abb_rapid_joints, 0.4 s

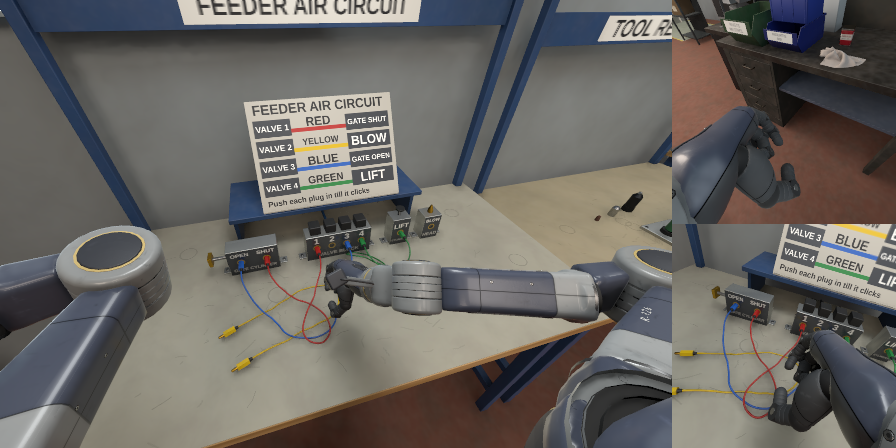R joints 58 83 -99 126 41 -56 93, 444 -91 131, 9 43 -90, 100 -5 7, 14, tips 17 26 106, 17 68 108, 6 43 74, -10 41 66, -21 39 59. L joints -4 92 78 102 74 56 -121, 291 618 241, 29 41 -87, 82 -57 0, 15, tips 17 -26 106, 17 -68 107, 7 -44 74, -10 -41 66, -21 -39 59. Torso joints 589. Base. Camera 117 -22 602, 75 -20 -63, -25 -97 0
T_ROB_R: MoveAbsJ [58.0,83.1,-98.9,126.2,40.7,-55.6,92.9], vmax, fine, tool0;
T_ROB_R: g_MoveTo 14.2;
T_ROB_R: Set_thumb [17.2,26.3,106.2];
T_ROB_R: Set_index [17.5,67.9,107.6];
T_ROB_R: Set_middle [6.1,43.1,74.3];
T_ROB_R: Set_ring [-9.7,40.6,66.1];
T_ROB_R: Set_little [-21.0,38.7,59.2];
T_ROB_L: MoveAbsJ [-3.9,92.2,78.0,101.8,74.3,56.3,-121.0], vmax, fine, tool0;
T_ROB_L: g_MoveTo 14.8;
T_ROB_L: Set_thumb [17.5,-26.0,106.1];
T_ROB_L: Set_index [17.2,-67.9,107.4];
T_ROB_L: Set_middle [6.6,-43.6,73.8];
T_ROB_L: Set_ring [-10.1,-40.5,66.0];
T_ROB_L: Set_little [-21.3,-38.9,59.2];
Set_torso [589.0];
Set_base [0.0,0.0,0.0];

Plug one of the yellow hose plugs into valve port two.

T_ROB_R: MoveAbsJ [38.8,81.6,-100.8,115.5,45.5,-53.3,86.4], vmax, fine, tool0;
T_ROB_R: g_MoveTo 14.4;
T_ROB_R: Set_thumb [17.2,26.5,106.2];
T_ROB_R: Set_index [16.8,68.2,107.8];
T_ROB_R: Set_middle [6.1,43.2,74.4];
T_ROB_R: Set_ring [-9.7,40.7,66.2];
T_ROB_R: Set_little [-21.5,38.7,58.9];
T_ROB_L: MoveAbsJ [-3.9,92.3,78.0,101.8,74.3,56.3,-121.1], vmax, fine, tool0;
T_ROB_L: g_MoveTo 15.1;
T_ROB_L: Set_thumb [17.3,-25.2,106.8];
T_ROB_L: Set_index [17.3,-67.2,107.4];
T_ROB_L: Set_middle [6.6,-43.2,73.9];
T_ROB_L: Set_ring [-10.2,-40.6,65.8];
T_ROB_L: Set_little [-21.0,-38.9,59.2];
Set_base [0.0,0.1,0.0];
